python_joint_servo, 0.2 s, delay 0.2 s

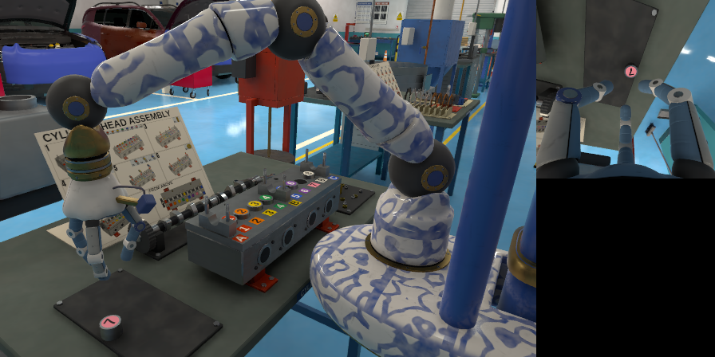R joints -41 40 14 75 -11 67 -19, 421 409 151, 0 -3 -100, 26 97 -3, 42, tips 0 -29 147, 26 15 147, -25 15 147. Torso joints 511. Base. Camera -86 712 507, 52 -77 -37, -82 -57 2
arm.servo_j([-0.711, 0.706, 0.239, 1.312, -0.190, 1.172, -0.337])
arm.gripper.move(0.042)
arm.move_thumb(0.000, -0.029, 0.147)
arm.move_index(0.026, 0.015, 0.147)
arm.move_middle(-0.025, 0.015, 0.147)
torso.move(0.511)
base.move(0.000, 0.000, 0.000)

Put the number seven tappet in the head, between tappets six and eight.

arm.servo_j([-0.703, 0.810, 0.250, 1.376, -0.220, 0.981, -0.394])
